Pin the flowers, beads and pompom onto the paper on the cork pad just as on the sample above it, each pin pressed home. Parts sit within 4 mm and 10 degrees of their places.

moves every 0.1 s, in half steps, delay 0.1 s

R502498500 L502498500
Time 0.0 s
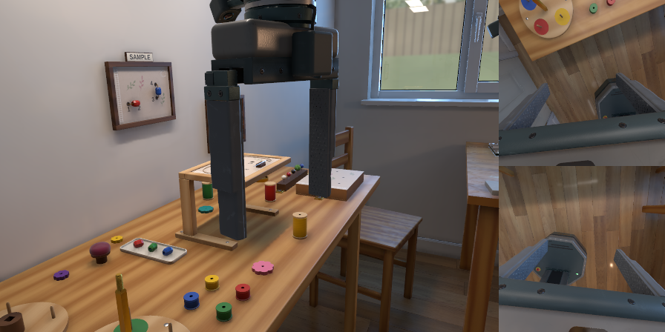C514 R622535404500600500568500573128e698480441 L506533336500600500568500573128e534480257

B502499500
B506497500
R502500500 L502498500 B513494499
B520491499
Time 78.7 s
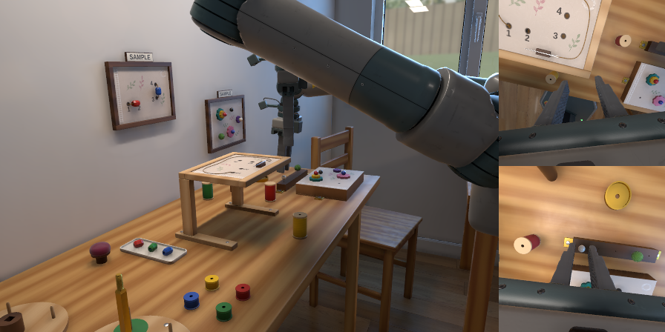C514 R524578537491599505549500587025e614508551 L522543475500600500512500599051e494473395

R502534500
R502532500
R504524500
hold
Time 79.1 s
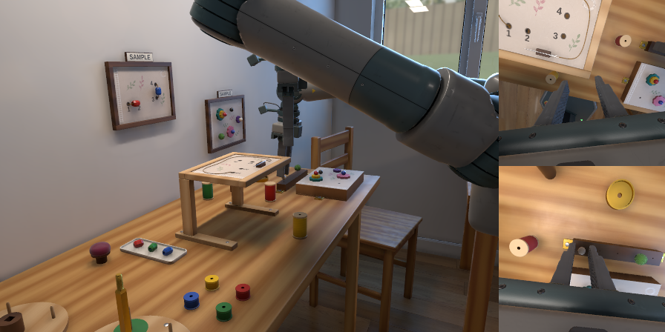C514 R524582537491599505549500587025e614510551 L522543475500600500512500599051e494474395

hold
hold
R502498500500500500475
hold
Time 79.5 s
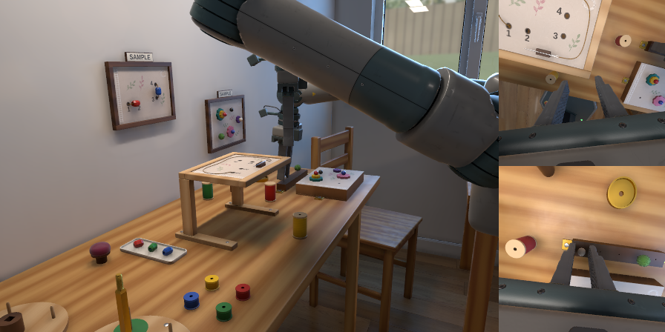C514 R524584537491599505549500587025e614511552 L522543475500600500512500599051e494474395

hold
hold
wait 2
R502478500
R502458500
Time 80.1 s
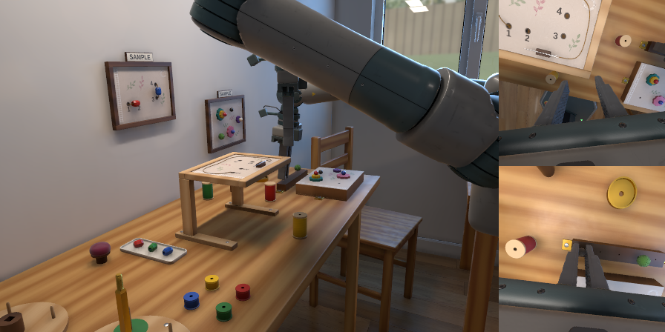C514 R524584537491599505549500587012e614511551 L522543475500600500512500599051e494474395

R506438500
R514432501
R526444502
R536460505
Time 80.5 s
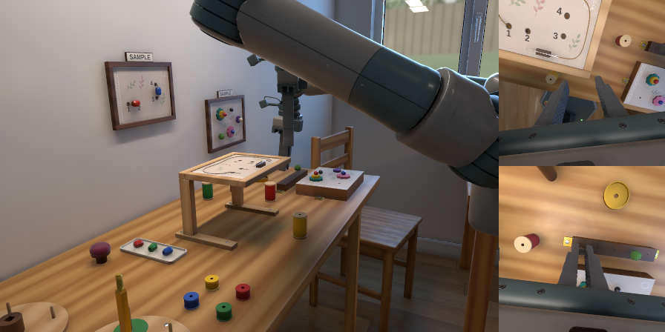C514 R525577538491599505549500587012e614507551 L522543475500600500512500599051e494474395

R532480504
hold
hold
R504496500
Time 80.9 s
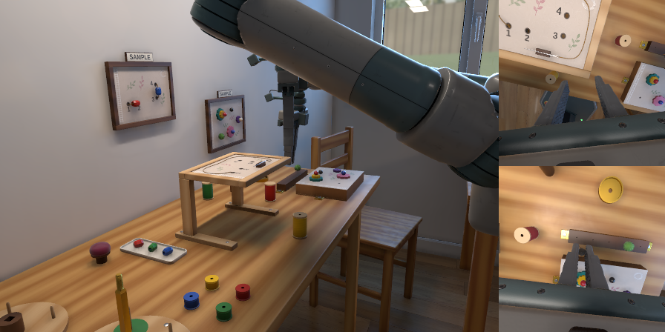C514 R529572538491599505549500587012e618505553 L522543475500600500512500599051e494474395

hold
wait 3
R527494508
R553490518
R591484534
